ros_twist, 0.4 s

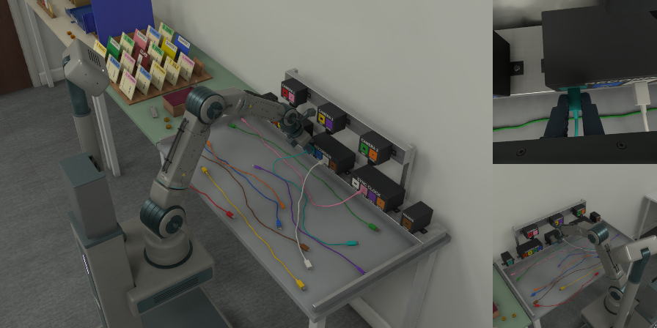R 687 59 69, 49 -1 -87, 0 -100 1, 14. Base. Camera -367 -1210 1279, 41 67 -62, 84 -54 -2

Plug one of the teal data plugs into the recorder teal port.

twist: {linear: {x: -0.002, y: 0.001, z: 0.001}, angular: {x: 0.00, y: 0.01, z: 0.01}}
gripper: {position: 0.029}
cmd_vel: {linear: {x: 0.000, y: 0.000}, angular: {z: 0.000}}
